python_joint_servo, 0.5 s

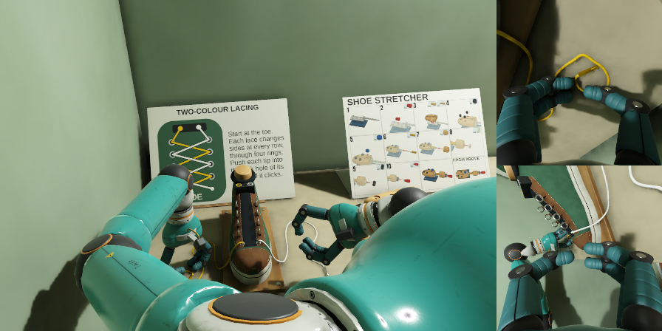R joints 22 40 -27 140 24 -64 -152, 425 -82 112, 69 52 -50, -44 -24 -86, 13, tips 0 -15 130, 12 14 130, -12 14 130. L joints 78 28 -59 57 69 -88 -41, 584 116 2, 0 1 -100, -13 99 1, 13, tips 0 15 128, 12 -15 130, -12 -15 130. Torso joints 471. Base. Camera -125 320 613, 79 -42 -44, -49 -87 -5
right.servo_j([0.387, 0.691, -0.467, 2.441, 0.414, -1.125, -2.652])
right.gripper.move(0.013)
right.move_thumb(0.000, -0.015, 0.130)
right.move_index(0.012, 0.014, 0.130)
right.move_middle(-0.012, 0.014, 0.130)
left.servo_j([1.366, 0.492, -1.026, 0.990, 1.211, -1.530, -0.722])
left.gripper.move(0.013)
left.move_thumb(0.000, 0.015, 0.128)
left.move_index(0.012, -0.015, 0.130)
left.move_middle(-0.012, -0.015, 0.130)
torso.move(0.471)
base.move(0.000, 0.000, 0.000)

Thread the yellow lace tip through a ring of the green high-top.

left.servo_j([1.366, 0.500, -1.025, 1.008, 1.218, -1.535, -0.765])
left.gripper.move(0.015)
left.move_thumb(0.000, 0.016, 0.129)
left.move_index(0.012, -0.016, 0.131)
left.move_middle(-0.012, -0.016, 0.131)
